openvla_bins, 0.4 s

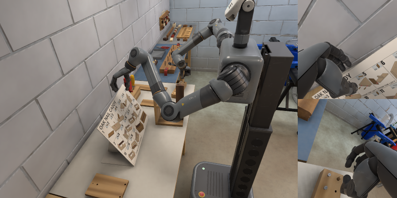R 295 -177 1642, 9 82 56, 63 -49 60, 7, tips 17 30 108, 25 63 109, 6 44 75, -13 40 67. L -155 -62 1129, 2 91 42, 100 1 -7, 41, tips 17 -18 123, 26 -75 125, 6 -75 125, -15 -75 121. Base. Camera 892, -8 -82 -57

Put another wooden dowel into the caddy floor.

134 142 139 129 132 131 19 128 128 128 128 128 128 128 128 128 128 128 128 128 128 128 128 128 128 109 128 128 128 128 128 128 128 128 128 128 128 128 128 128 128
